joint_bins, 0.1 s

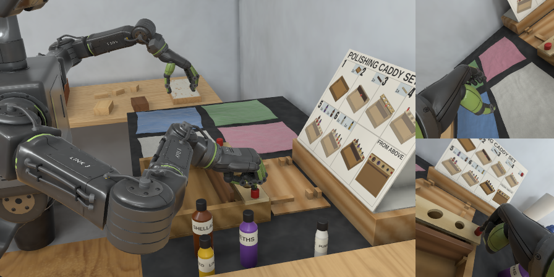R joints 75 51 -88 125 20 -74 88, 512 -149 101, 36 8 -93, 93 -5 35, 0, tips 21 44 80, 17 48 125, 6 43 74, -10 40 66, -22 39 60. L joints 89 87 -75 114 -101 70 -152, 438 408 190, 0 0 -100, -100 0 0, 65, tips 15 -7 124, 21 -87 125, 4 -87 125, -13 -87 122, -28 -90 109. Torso joints 375. Base. Camera 244 -987 591, 18 91 -39, 98 -21 -5

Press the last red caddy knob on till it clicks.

127 128 128 128 127 128 128 0 128 128 128 128 128 128 128 128 128 128 128 128 128 128 128 128 128 128 128 128 128 128 173 128 128 128 128 128 128 128 128 128 128 128 128 128 128 128 128 128 128 128
